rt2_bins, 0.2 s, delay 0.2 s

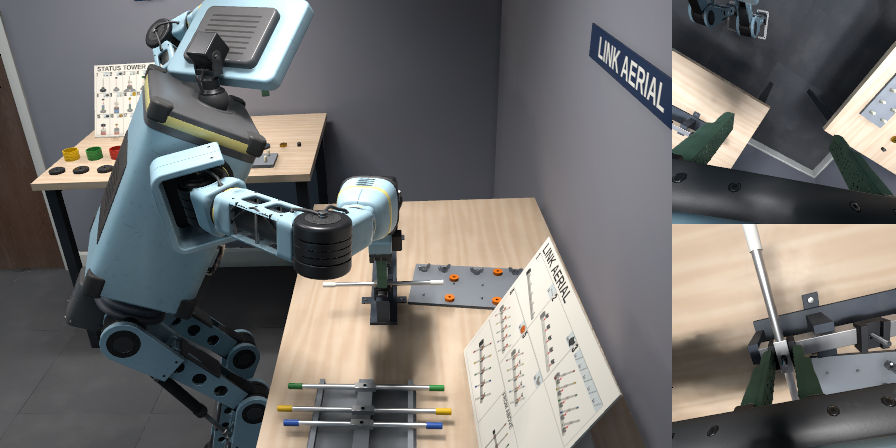R 410 -296 853, 0 0 -100, 34 94 0, 22. L 289 356 1136, 0 0 -100, 0 100 0, 110. Base. Camera 37 -1468 1628, 21 86 -46, 96 -27 -7

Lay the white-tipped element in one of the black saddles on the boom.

0 125 122 155 128 128 128 205 128 128 128 128 128 128 0 128 128 128
